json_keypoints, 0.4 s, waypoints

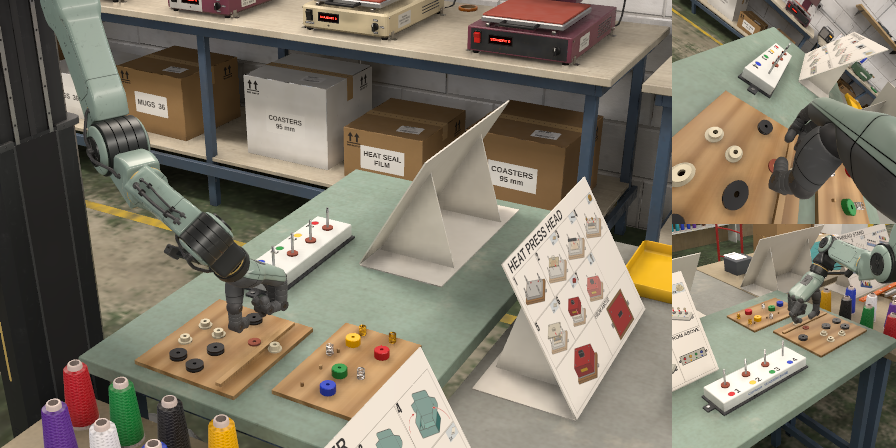R 576 -68 44, 0 1 -100, 4 100 1, 17, tips 22 31 129, 23 82 131, 8 52 90, -14 49 79. Base. Camera 1587 -1248 988, -52 74 -43, 82 57 -2
{"arm": {"points": [575.8, -68.8, 163.7, 575.2, -86.4, 43.6, 576.6, -49.7, 43.8], "thumb": [22.3, 31.1, 128.8], "index": [22.8, 81.6, 130.7], "middle": [7.9, 52.2, 89.9], "ring": [-13.5, 48.7, 79.5]}, "base": [0.0, 0.0, 0.000]}

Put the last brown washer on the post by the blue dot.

{"arm": {"points": [581.3, -79.7, 145.3, 580.7, -98.6, 25.3, 580.9, -61.3, 25.2], "thumb": [22.4, 31.0, 129.6], "index": [22.6, 81.5, 130.6], "middle": [7.8, 52.4, 90.6], "ring": [-13.5, 48.8, 79.0]}, "base": [0.1, 0.0, 0.000]}
